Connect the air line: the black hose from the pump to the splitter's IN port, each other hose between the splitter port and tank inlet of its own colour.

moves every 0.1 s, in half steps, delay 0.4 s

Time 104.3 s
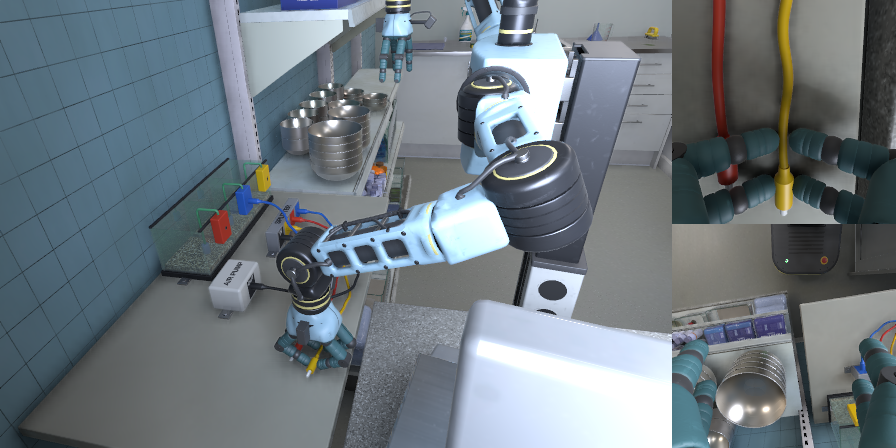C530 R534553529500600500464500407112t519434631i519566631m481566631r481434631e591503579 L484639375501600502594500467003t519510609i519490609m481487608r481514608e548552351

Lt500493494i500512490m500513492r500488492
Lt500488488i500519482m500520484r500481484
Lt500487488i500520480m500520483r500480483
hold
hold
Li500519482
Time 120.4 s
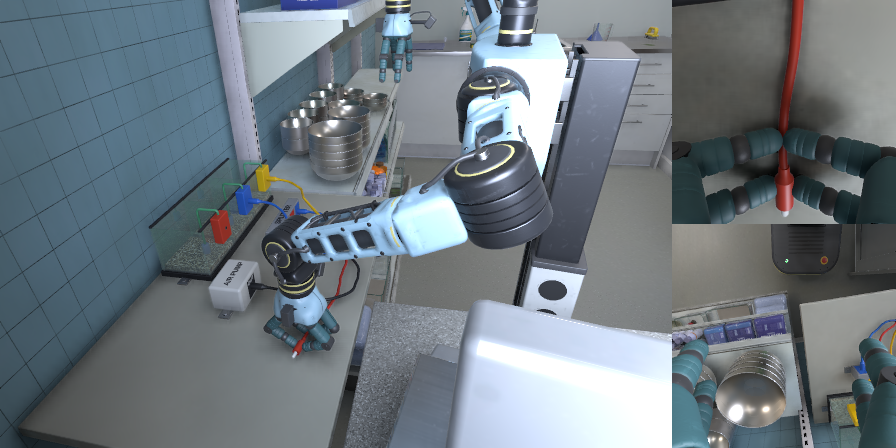C530 R534553529500600500464500407112t519434631i519566631m481566631r481434631e591503579 L478639385501600503592500461000t519506608i519492608m481489607r481512607e539552353

Li500520481
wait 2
L503488499
L503470499500502500500
L504442508500510500500
L509424518500522500500
L515428532500534500500
L518446541500544500500
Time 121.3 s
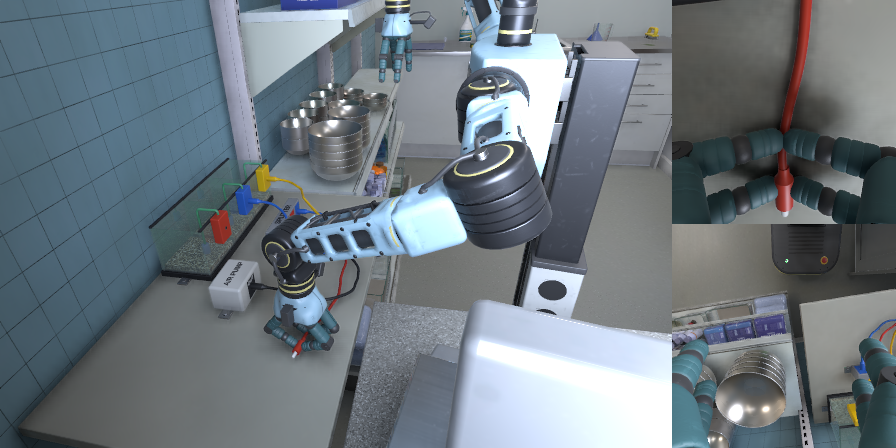C530 R533553529500600500464500407112t519434631i519566631m481566631r481434631e591504579 L478639385501600503592500461000t519506608i519492608m481489607r481511607e540551353

L517466546500550500500e499504502
L519478547500554500500e493504503
L519484547500554500500e491504503
L520484548501554498500e485502504
L520486548500554500500e485502504
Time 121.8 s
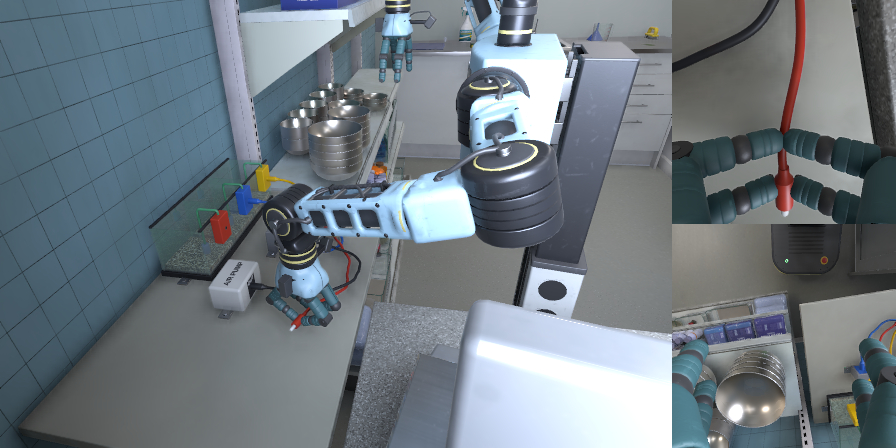C530 R534553529500600500464500407112t519434631i519566631m481566631r481434631e591504579 L480627390501600502582500442000t519506608i519492608m481489607r481511607e542551352

L519486547500554500500
L519486547500554500500
L519486547500554500500
L518486549500554500500
L514484551500554500500
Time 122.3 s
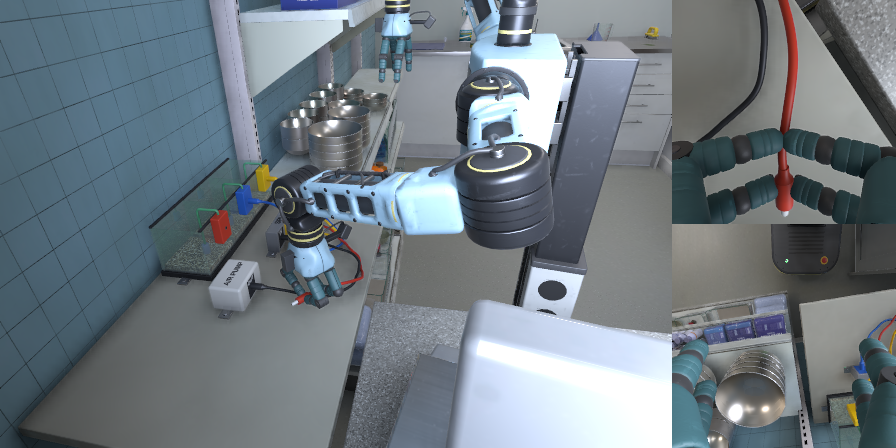C530 R534553529500600500464500407112t519434631i519566631m481566631r481434631e591503579 L483624399502600502555500417000t519506608i519492608m481489607r481511607e540551352

L498482559501554498500
L478478570501552498500
L448472583500548500500
L421468594500544500500
L400464599500538500500i500520480
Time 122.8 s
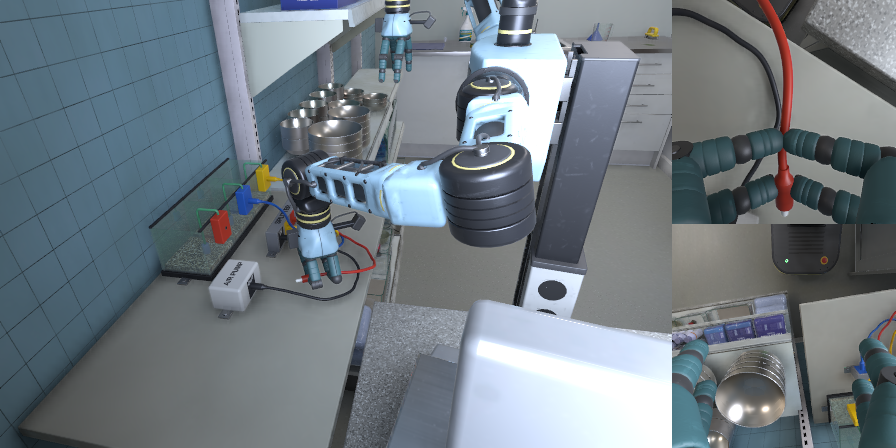C530 R534553529500600500464500407112t519434631i519566631m481566631r481434631e591503579 L485621409503600501522500402000t519506608i519492608m481489607r481511607e535551354

L390464599502534501500e381492588
L390470597502530501500e391490595
L393478589501526503500e404490597
L401492573501520503500e422494592
L414504558501514503500
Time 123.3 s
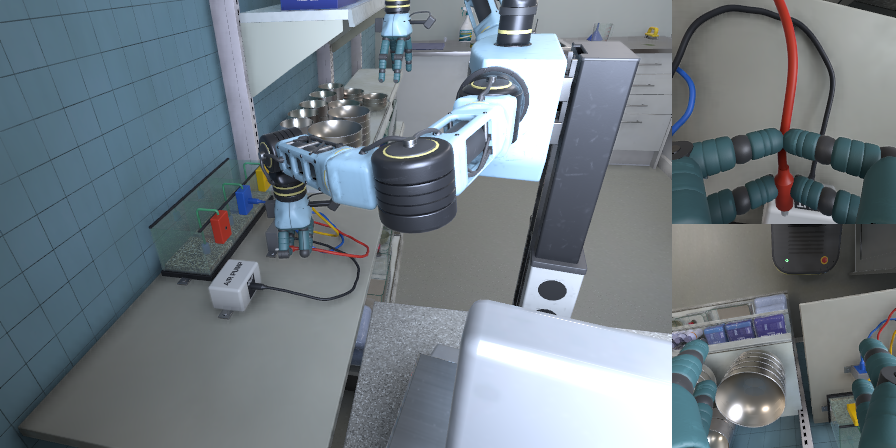C530 R533553529500600500464500407112t519434631i519566631m481566631r481434631e591503579 L470616426504600500492500400000t519506608i519492608m481489607r481511607e514551366

L433516537
L452520520
L473518508
hold
hold
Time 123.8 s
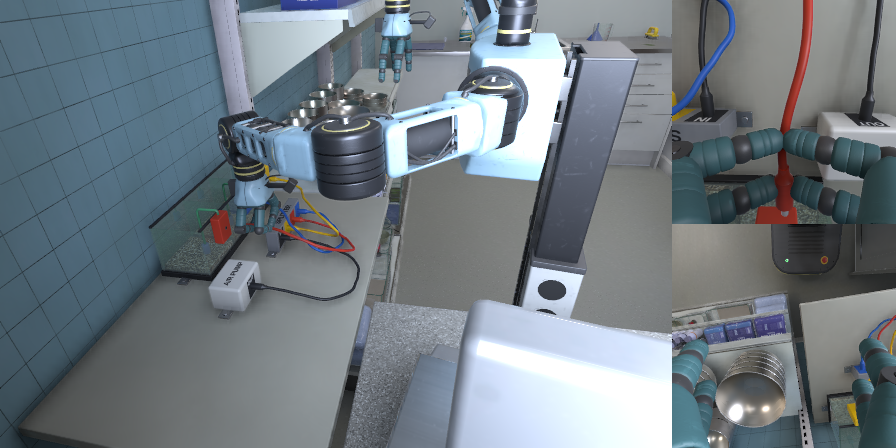C530 R533553529500600500464500407112t519434631i519566631m481566631r481434631e591503579 L451614440504600499479500402000t519506608i519492608m481489607r481511607e499550383

hold
hold
hold
hold
hold
hold
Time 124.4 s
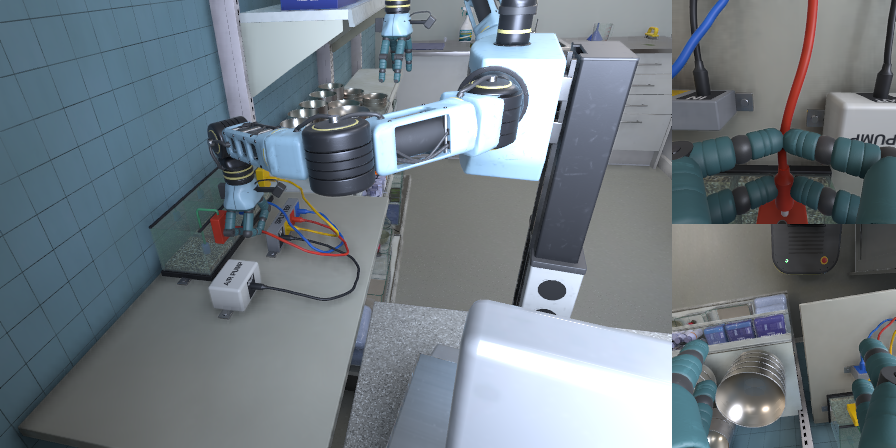C530 R534553529500600500464500407112t519434631i519566631m481566631r481434631e591503579 L448617441503600500479500402000t519506608i519492608m481489607r481511607e497551385

L503498499
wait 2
L500498500501504503500
L496498502499506504500
L493498503
L492498504
L489500505
L488500504
L485498504
L485498504
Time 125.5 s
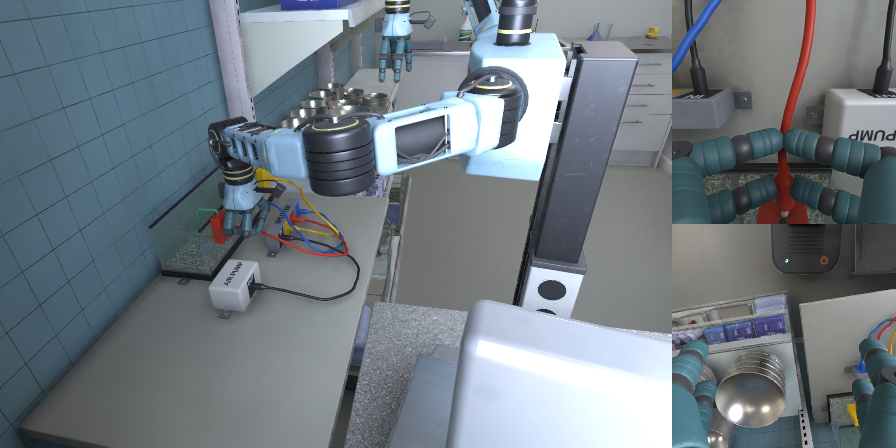C530 R534553529500600500464500407112t519434631i519566631m481566631r481434631e591503579 L447617441501600499476500403000t519506608i519492608m481489607r481511607e497551386

L485498504
L482498505
L479498505
L479500505
L478500504
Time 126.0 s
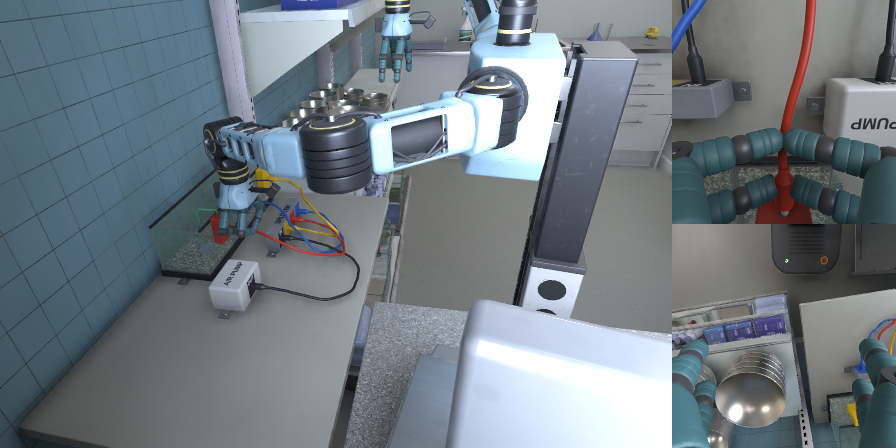C530 R534553529500600500464500407112t519434631i519566631m481566631r481434631e591503579 L444617442502600499476500403000t519506608i519492609m481489607r481511607e496552388

L475500505
L475500505
hold
hold
hold
